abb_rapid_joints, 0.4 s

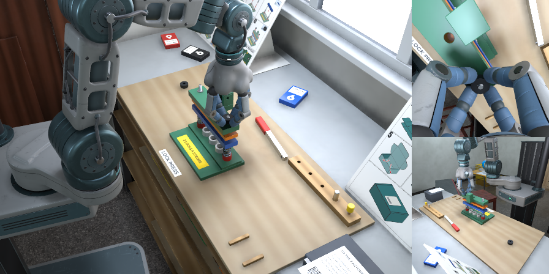R joints 48 -66 8 108 0 64 85, 498 -17 172, 0 0 -100, 39 -92 0, 20, tips 0 -20 157, 19 0 157, 0 20 157, -20 0 157. Torso joints 540. Base. Camera 217 -792 826, 21 72 -66, 96 -29 -2
MoveAbsJ [48.2,-66.4,7.7,108.3,0.3,63.8,85.3], vmax, fine, tool0;
g_MoveTo 20.2;
Set_thumb [0.0,-19.6,156.6];
Set_index [19.5,0.0,157.1];
Set_middle [0.0,19.6,157.2];
Set_ring [-19.7,0.0,157.1];
Set_torso [539.9];
Set_base [0.0,0.0,0.0];

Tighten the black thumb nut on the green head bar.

MoveAbsJ [43.6,-61.1,5.2,111.4,0.7,63.3,136.8], vmax, fine, tool0;
g_MoveTo 5.5;
Set_thumb [0.0,-11.9,152.8];
Set_index [5.9,0.0,150.1];
Set_middle [1.0,3.6,149.2];
Set_ring [-4.8,0.0,149.1];
